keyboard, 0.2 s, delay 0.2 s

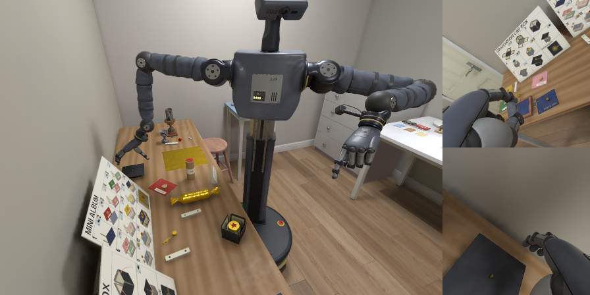R -481 652 994, 1 100 -1, -95 0 -31, 96, tips 15 -29 113, 21 123 113, 4 124 114, -12 124 111, -29 120 89. L 376 378 521, 0 97 -24, 77 15 62, 0, tips 33 -78 95, 29 -110 121, 5 -40 64, -9 -38 59, -21 -38 54. Base. Camera 711, 0 49 87, 100 0 0

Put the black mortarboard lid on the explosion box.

R> f12 s17
